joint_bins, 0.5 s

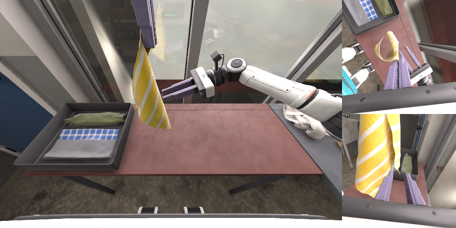R joints 75 39 -78 85 142 -55 -73, 496 19 997, -11 93 -34, 99 12 0, 30. L joints 148 13 -113 78 136 -91 132, 438 46 1202, 21 -1 -98, 94 -27 20, 2. Torso joints 317. Base. Head 0 49. Camera 148 0 1283, 66 0 -75, 0 -100 0

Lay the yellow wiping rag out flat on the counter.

98 130 143 143 126 156 122 60 128 128 128 127 128 127 127 0 127 128 128 128 128 128
